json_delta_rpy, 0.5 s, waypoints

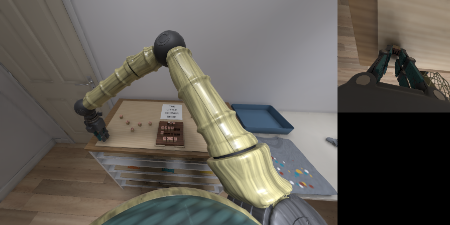R 680 186 46, -1 0 -100, -58 -81 1, 19. Head -22 41. Camera 128 -32 621, 70 -28 -66, -37 -93 0

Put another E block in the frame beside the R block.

{"arm": {"position": {"x": -5.0, "y": -15.9, "z": 48.7}, "rotation": {"roll": 0.0, "pitch": -0.1, "yaw": -10.8}, "grip": 0.00}, "head": {"pan": 0.2, "tilt": 0.0}}
